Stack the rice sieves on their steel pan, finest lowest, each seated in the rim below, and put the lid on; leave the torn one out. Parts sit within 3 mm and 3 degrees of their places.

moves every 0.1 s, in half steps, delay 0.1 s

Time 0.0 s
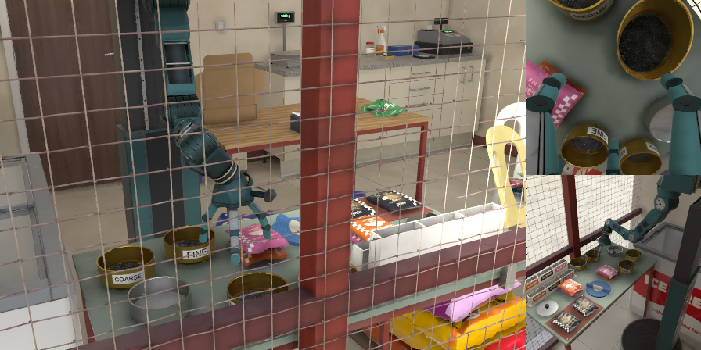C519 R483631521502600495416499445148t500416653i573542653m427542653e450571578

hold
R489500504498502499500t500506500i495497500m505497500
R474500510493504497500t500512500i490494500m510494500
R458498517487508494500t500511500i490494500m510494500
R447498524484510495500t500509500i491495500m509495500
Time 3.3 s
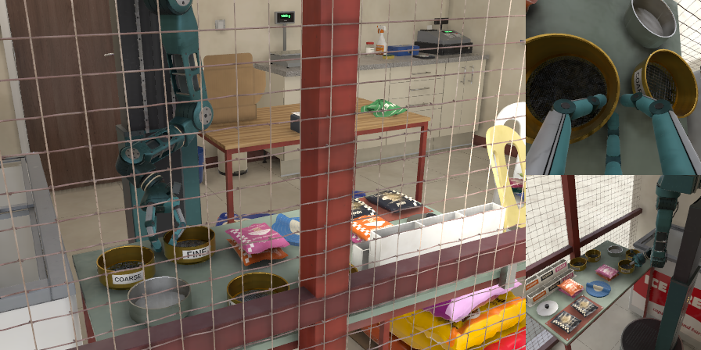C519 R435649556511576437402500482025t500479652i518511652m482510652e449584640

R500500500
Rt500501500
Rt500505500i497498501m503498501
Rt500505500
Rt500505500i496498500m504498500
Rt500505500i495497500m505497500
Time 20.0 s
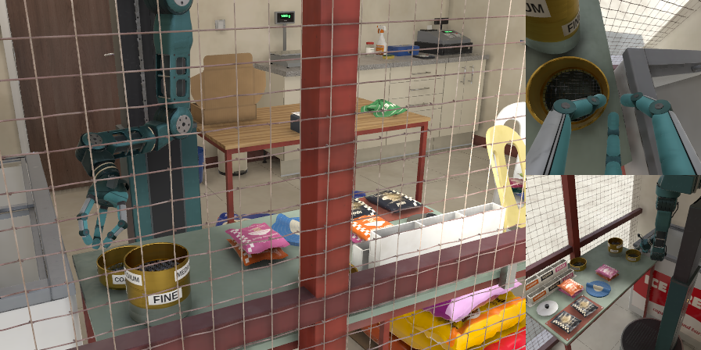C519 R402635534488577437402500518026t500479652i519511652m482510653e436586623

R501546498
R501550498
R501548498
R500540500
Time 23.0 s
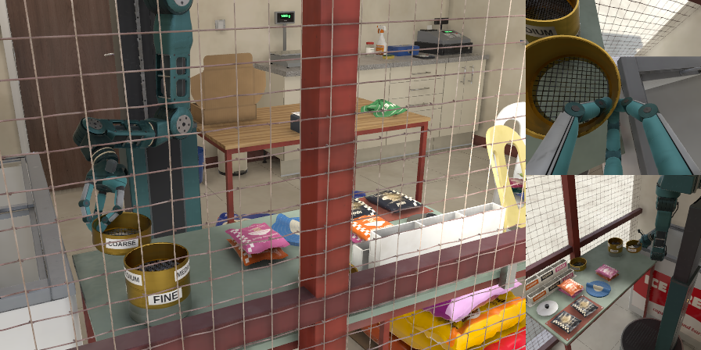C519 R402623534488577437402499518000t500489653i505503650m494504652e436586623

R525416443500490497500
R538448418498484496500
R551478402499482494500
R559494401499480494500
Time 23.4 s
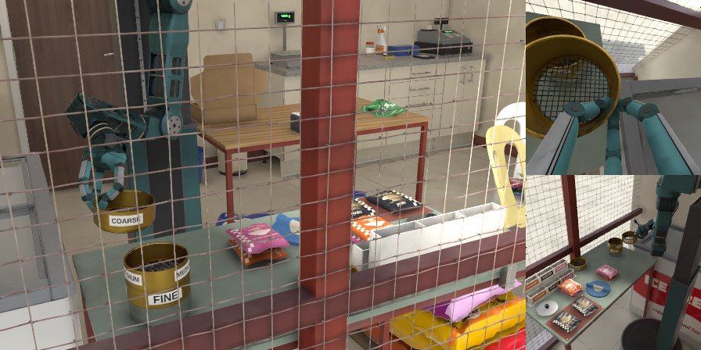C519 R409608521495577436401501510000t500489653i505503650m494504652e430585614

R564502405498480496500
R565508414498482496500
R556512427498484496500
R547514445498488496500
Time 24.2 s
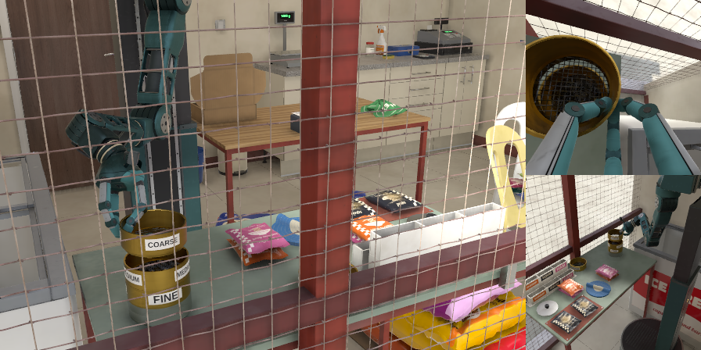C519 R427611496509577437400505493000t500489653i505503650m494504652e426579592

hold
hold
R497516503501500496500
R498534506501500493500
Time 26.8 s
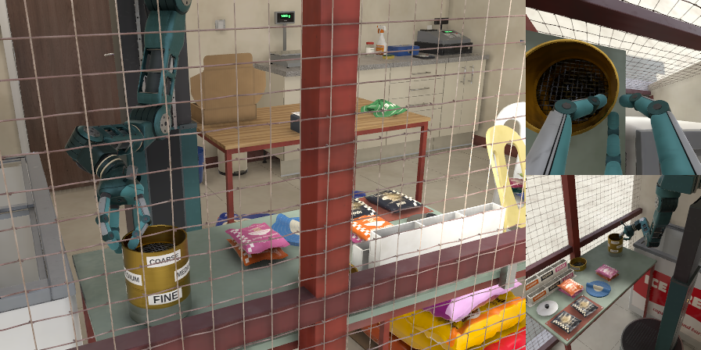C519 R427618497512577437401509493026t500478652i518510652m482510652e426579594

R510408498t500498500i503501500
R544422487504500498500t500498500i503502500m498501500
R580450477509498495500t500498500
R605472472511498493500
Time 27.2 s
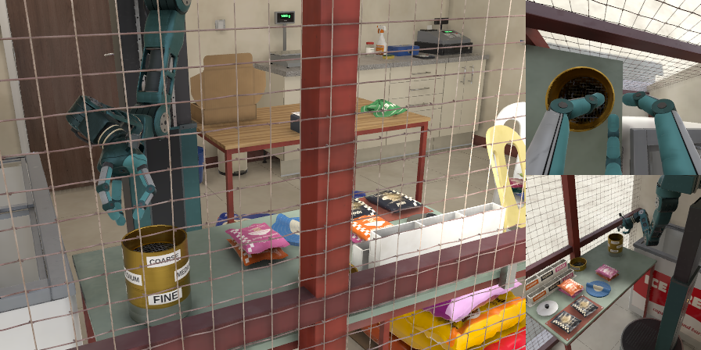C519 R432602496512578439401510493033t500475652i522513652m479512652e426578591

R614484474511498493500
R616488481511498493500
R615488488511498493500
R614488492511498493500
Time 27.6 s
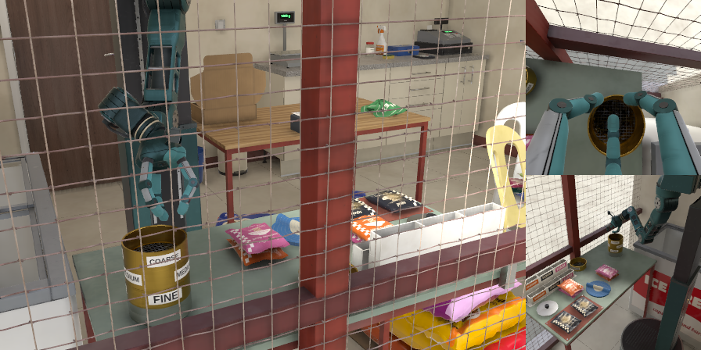C519 R456599491517582445401515493035t500474652i523513652m478513652e433576584

R616490496512498492500
R617490502509498492500
R617490508509498492500
R615488513511498493500
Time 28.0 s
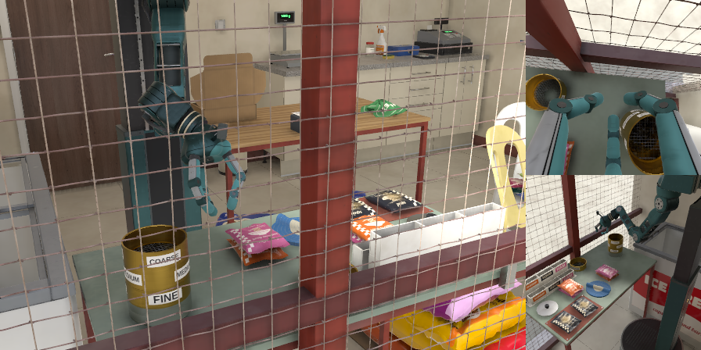C519 R480597491521585452402520493035t500474652i523513652m478513652e442573580

R614488518511496493500
R612490524511498493500
R612490527509498492500
R613488532509498492500
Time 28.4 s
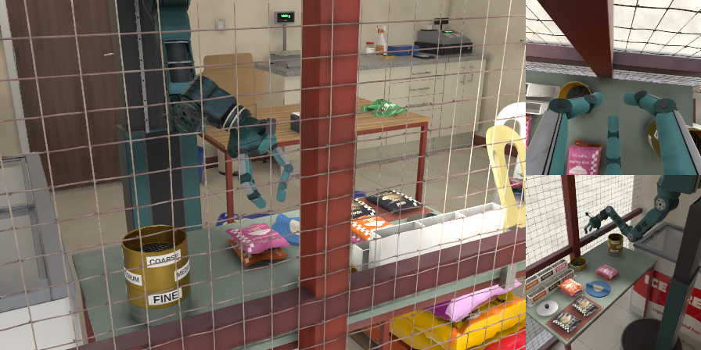C519 R503595495526588459403525494035t500474652i523513652m478513652e452570577

R609490537511498493500
R607490543511498493500
R607490546508498493500
R605490551508498493500
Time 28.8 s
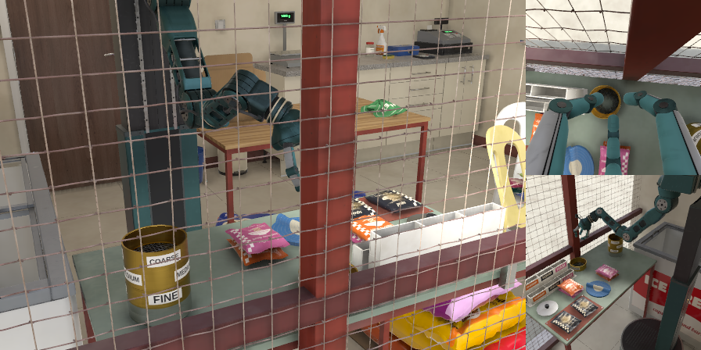C519 R526592503530589466405530494035t500474652i523513652m478513652e461567577

R602490555511498493500
R598490556511498493500
R597490561511498493500
R595490567509498492500
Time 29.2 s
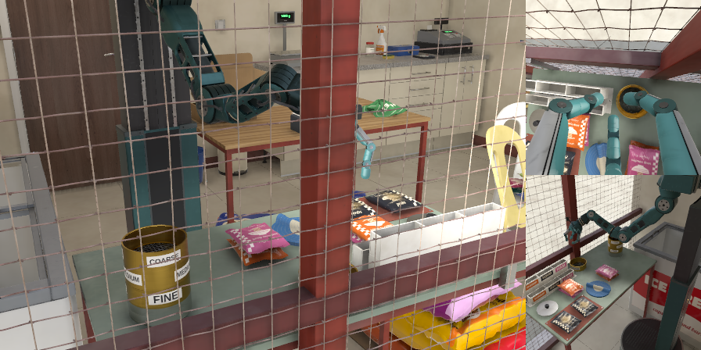C519 R547591514534590472406534495035t500474652i523513652m478513652e471565579

R593490570509498495500
R589490575509498495500
R588490576508498493500
R584492581509498492500
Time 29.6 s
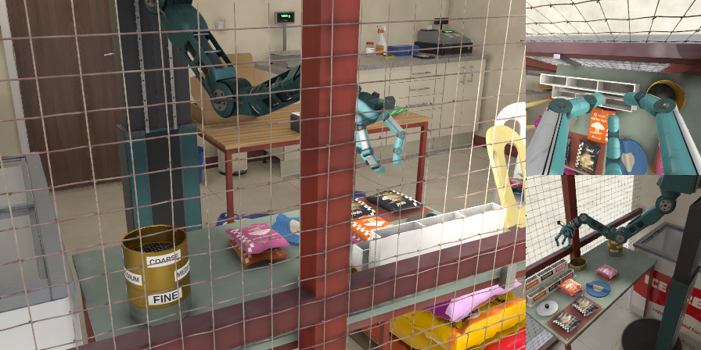C519 R566589529538590479408538497035t500474652i523513652m478513652e481562583

R580490583511498493500
R576490587511498493500
R573492588509498495500
R569492592508498493500
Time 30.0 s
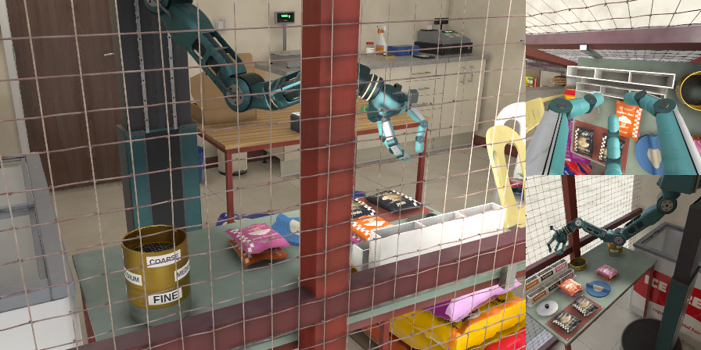C519 R583587547542590486410543498035t500474652i523513652m478513652e488560589

R568490594508498493500
R563492597509498495500
R560490600509498495500
R556492602509500495500
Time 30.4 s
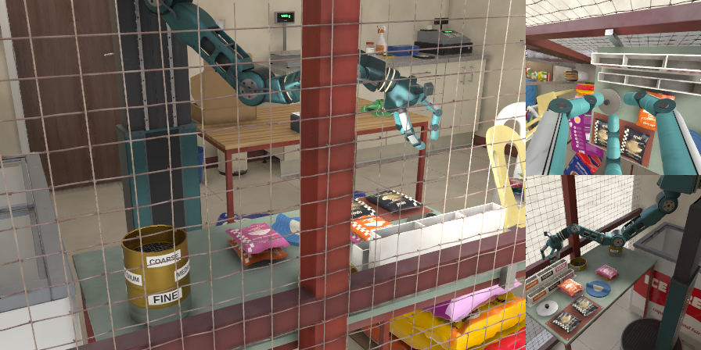C519 R596585566546589492411546500035t500474652i523513652m478513652e495558597

R553494602508500493500
R553498597508498493500
R553504587507498495500
R549512560
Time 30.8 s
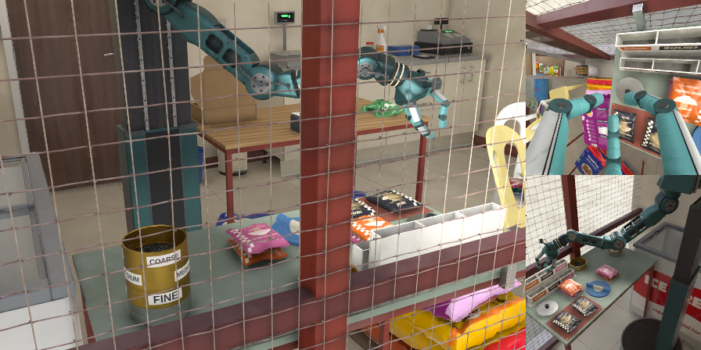C519 R608584587549587497413549502035t500474652i523513652m478513652e501555606

R542518537
R526512513501500498500
R509504505
hold
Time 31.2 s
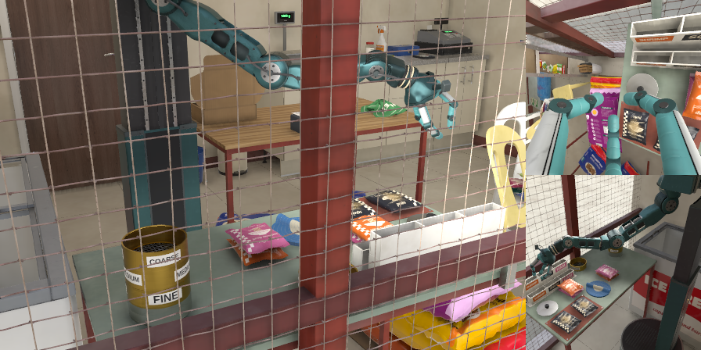C519 R615587594550587499413550503035t500474652i523513652m478513652e507549610

hold
hold
hold
R501504498
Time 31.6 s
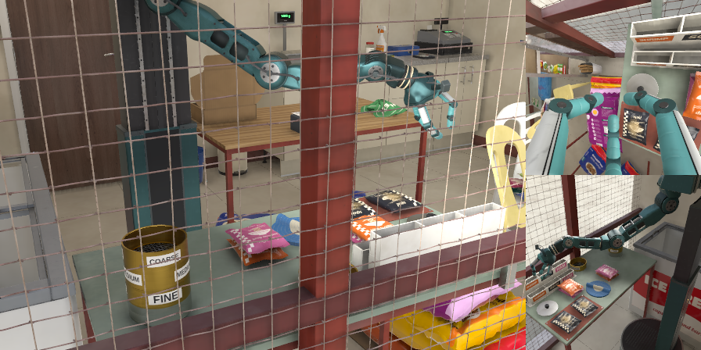C519 R615587594550587499414550503035t500474652i523513652m478513652e507549610

R500510500e500508500
R500520500e500522500
R500532500e500534500
R500542500e500542500
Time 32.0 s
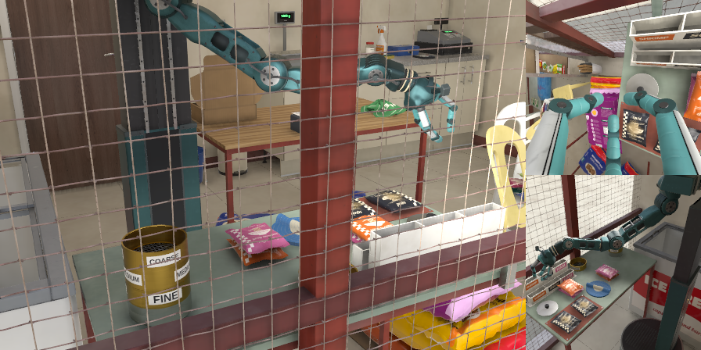C519 R615590594550587499413550503035t500474652i523513652m478513652e506551610

R500550500e500544500
R500552500e500544500
R500550500e500544500
R498546499e500544500
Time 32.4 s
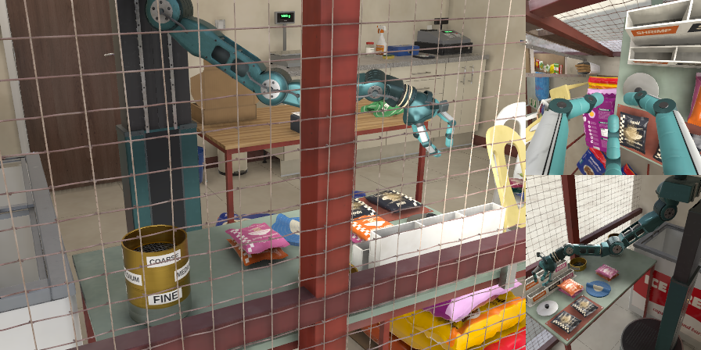C519 R615600594550587499413550503035t500474652i523513652m478513652e507560610

R498542499e500542500
R500538500e500540500
R500540500e500540500
R500540500e500540500
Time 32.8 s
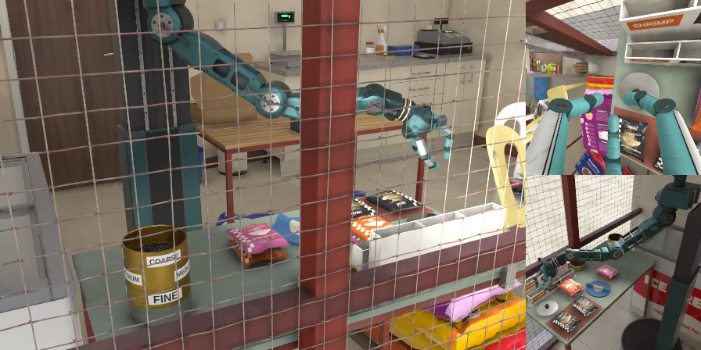C519 R615609594550587499413550503035t500474652i523513652m478513652e506569610

R500540500e500540500
R500538500e500542500
R500540500e500544500
R500542500e500544500
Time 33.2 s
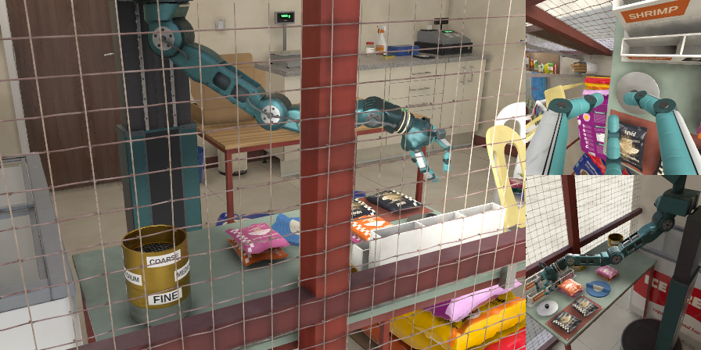C519 R615617594550587499413550503035t500474652i523513652m478513652e506577610

R500544500e500544500
R500542500e500544500
R500544500e500544500
R500544500e500544500
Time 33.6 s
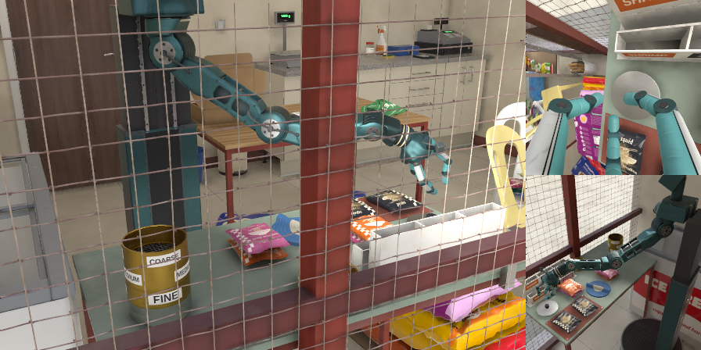C519 R615626594550587499413550503035t500474652i523513652m478513652e506586610

R500544500e500544500
R498544499e500544500
R498540499e500542500
R500534500e500540500
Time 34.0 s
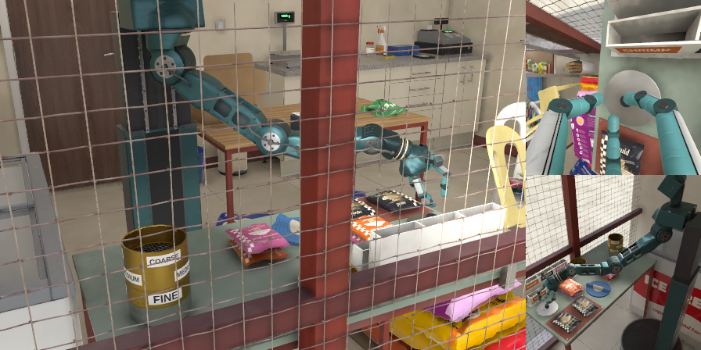C519 R615635594550587499413550503035t500474652i523513652m478513652e506595610

R500522500e502536501
R500510500
hold
hold
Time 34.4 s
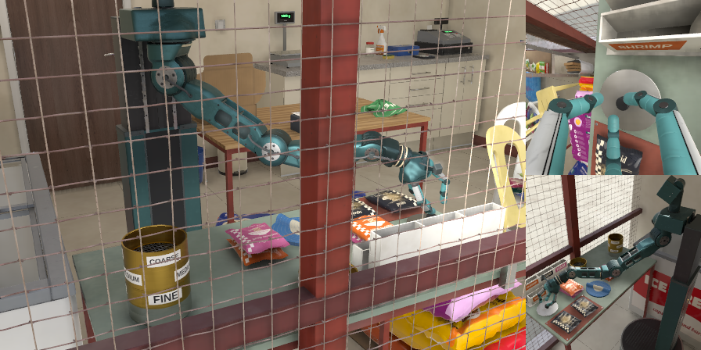C519 R615639594550587499413550503035t500474652i523513652m478513652e507602610

hold
hold
R493520502
R489538504
R490550502
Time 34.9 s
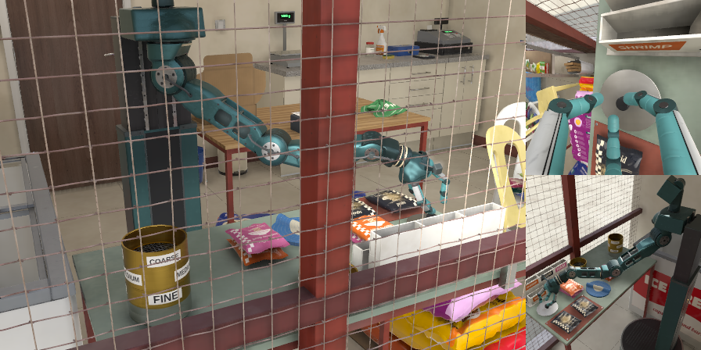C519 R615640594550586498414550503035t500474652i523513652m478513652e506602610

R497544500
R500530500
hold
Ri500500501
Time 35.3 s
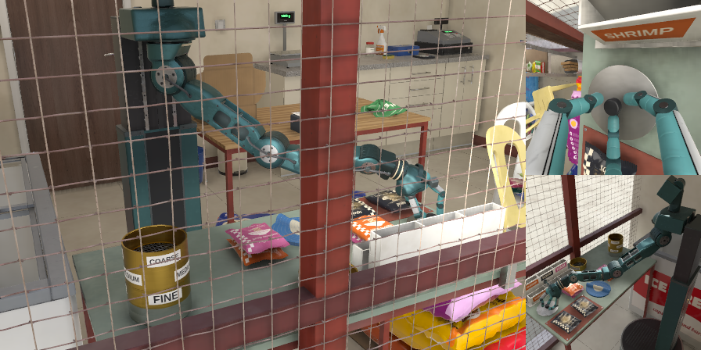C519 R614649594550586499414550503035t500474652i522513652m478513652e505604610

Rm499501501
Rt500503500i499500501m501499501
Rt500505500i497498501m503498501
Rt500505500i496498500m504498500
Rt500505500i496498500m504497500
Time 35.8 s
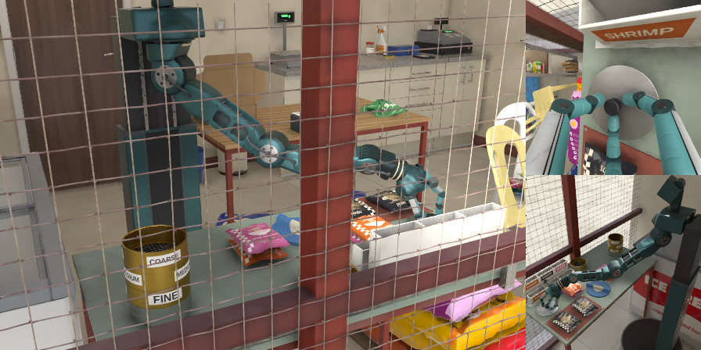C519 R614649594550586498414550503029t500477653i520512652m480512653e505604610

Rt500501500i496498500m504497500
Ri496498500m500500501
Rt500504499i497498499m503498499
Rt500510496i491495495m509495495
Rt500514494i486492492m515491492
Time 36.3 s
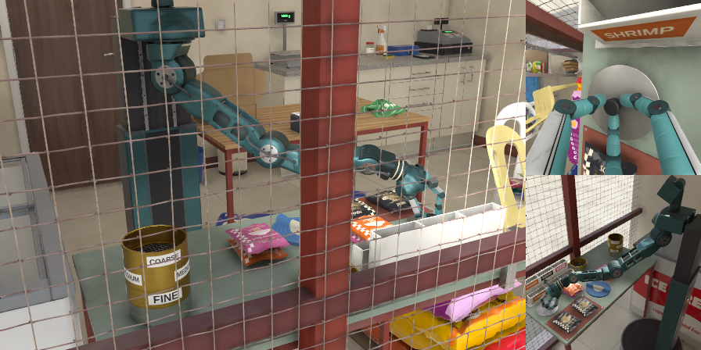C519 R614649594550586499414550503024t500479653i517510653m482510653e505604610

Rt500515493i485491491m516491491
R498496499t500512495i488493494m513492493
R498478499t500509496i491494495m510494495
R500450500
R502420501t500510496i489494495m511493494
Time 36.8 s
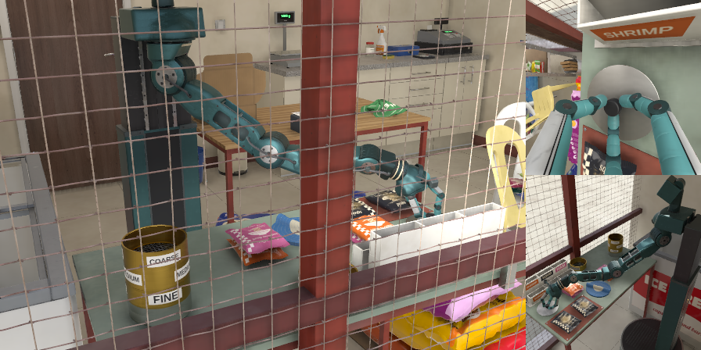C519 R613648594550587499413550503022t500480652i516510652m483510652e505604610

R502400501
R500386500t500511495i487493493m513492493
R500382497t500512495i486492492m515491492
R494386488t500513494i485491491m516491491
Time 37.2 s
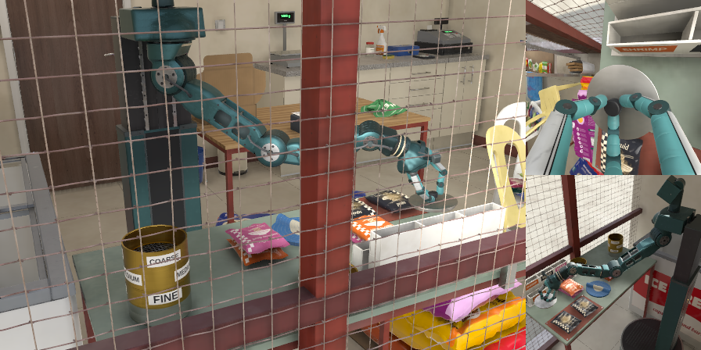C519 R614629594550586499414550503022t500481652i517510652m483510652e506602610

R489392473500502500500i485491492
R473416445500506500500
R460446419500510503500
R451474401500512503500
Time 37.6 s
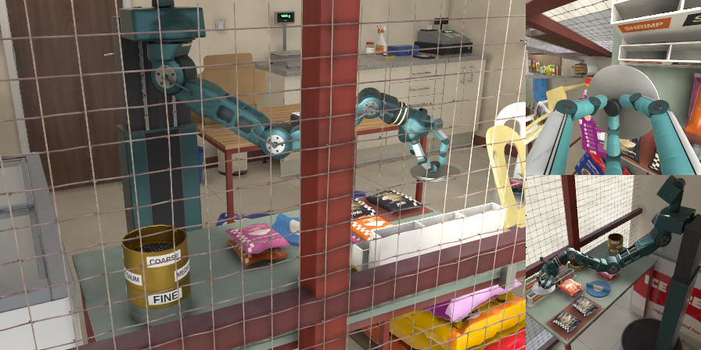C519 R611608589550586498414550504021t500481652i516509652m483510652e509596606

R447486398502512501500
R441496401502512501500
R437496403500514500500
R435494406499514502500
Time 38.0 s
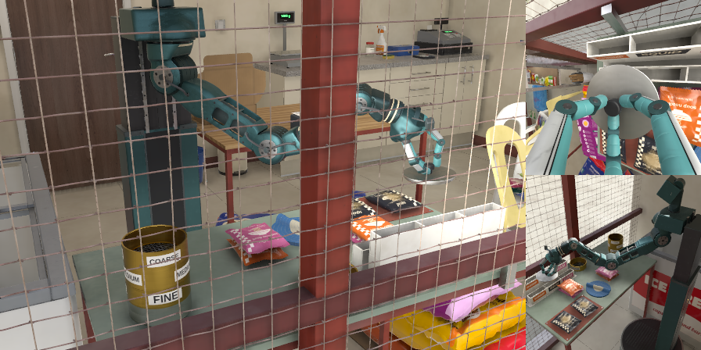C519 R600604568549587494414549512021t500481652i516509652m483510652e505597596

R429494407500514503500
R426494410502512501500
R424496413502512501500
R421494416499514502500
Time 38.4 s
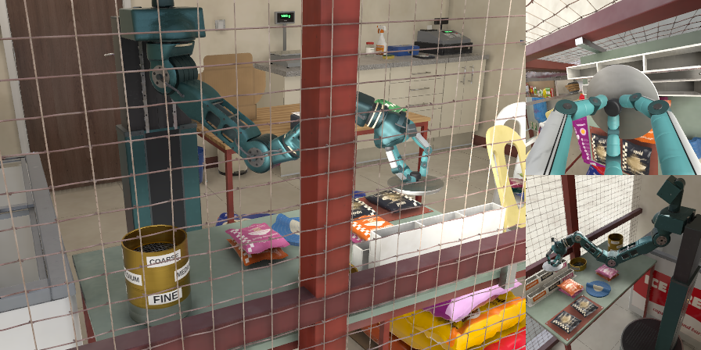C519 R586603549547587490415548521021t500481652i516509652m483510652e498600587

R419494419500514503500
R415494421500514503500
R412494424502514501500
R409494429500514500500
